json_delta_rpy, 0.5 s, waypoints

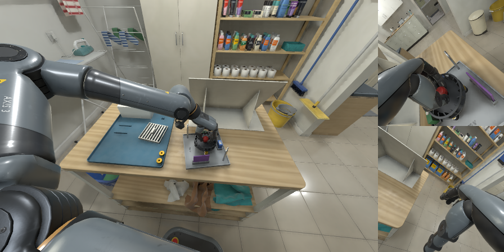R 379 -419 372, 1 0 -100, 100 0 1, 96, tips 17 -13 122, 29 106 123, 6 107 125, -18 107 121. L 481 37 84, 0 0 -100, -23 97 0, 17, tips 17 -30 123, 25 -62 124, 6 -64 125, -14 -43 56. Base. Head 15 45. Camera 128 20 512, 68 18 -71, 25 -97 0

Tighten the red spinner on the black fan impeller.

{"right": {"position": {"x": 1.0, "y": -0.3, "z": -0.5}, "rotation": {"roll": 0.0, "pitch": 0.1, "yaw": 0.0}, "thumb": {"thumb_x": -0.1, "thumb_y": 0.1, "thumb_z": 0.0}, "index": {"index_x": 0.0, "index_y": -0.1, "index_z": 0.0}, "middle": {"middle_x": 0.0, "middle_y": -0.1, "middle_z": 0.0}, "ring": {"ring_x": 0.0, "ring_y": -0.1, "ring_z": 0.0}}, "left": {"position": {"x": 1.2, "y": -1.4, "z": 0.6}, "rotation": {"roll": -0.3, "pitch": -0.2, "yaw": -9.6}, "grip": 0.22, "thumb": {"thumb_x": 0.5, "thumb_y": 2.4, "thumb_z": 0.1}, "index": {"index_x": 0.0, "index_y": -2.3, "index_z": 0.1}, "middle": {"middle_x": 0.0, "middle_y": -2.6, "middle_z": 0.1}, "ring": {"ring_x": 0.0, "ring_y": 1.0, "ring_z": 0.0}}, "base": {"forward": 0.1, "left": 0.0, "turn_left": 0.0}}
